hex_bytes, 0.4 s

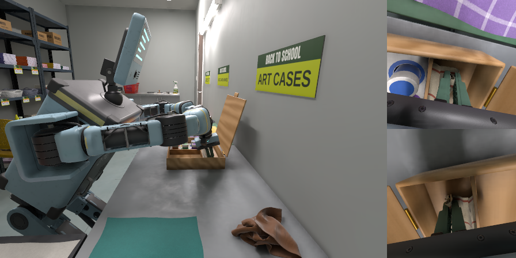R 94 373 926, 27 96 9, -96 27 -7, 4. L 77 375 1144, 26 97 -3, 96 -26 7, 7. Base. Camera 398, 0 23 97, 100 -2 0

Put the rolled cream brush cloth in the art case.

7F88747E17C47F880AFFF7FF7917D981B80D819EFE800800800
